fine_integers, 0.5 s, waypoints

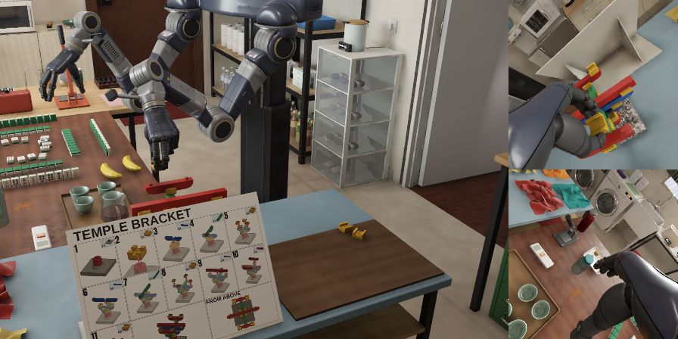R 521 -282 318, 0 0 -100, 100 0 0, 96, tips 15 -12 123, 21 106 124, 4 106 125, -13 107 122, -28 104 102. L 558 226 251, 0 0 -100, -37 -93 0, 25, tips 15 -26 124, 24 -66 126, 6 -66 125, -10 -43 56, -22 -42 51. Base. Camera 1340 1281 837, -67 -61 -42, -68 73 1
52089,-28208,31826,-22203,-22194,9,9600,1495,-1196,12309,2112,10564,12424,394,10618,12530,-1255,10668,12163,-2816,10435,10223,55822,22557,25066,-30834,5920,-60,2509,1502,-2579,12424,2396,-6557,12563,638,-6620,12500,-998,-4304,5585,-2183,-4162,5070,0,0,0

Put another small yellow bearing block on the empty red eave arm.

52069,-28145,31840,-22200,-22195,21,9600,1493,-1193,12310,2112,10562,12425,393,10616,12531,-1256,10666,12164,-2816,10434,10224,57410,20920,21386,-30843,5944,-148,1014,1622,-4161,12023,2281,-5721,12350,601,-5863,12244,-1010,-4329,5574,-2111,-4078,5140,9,2,1
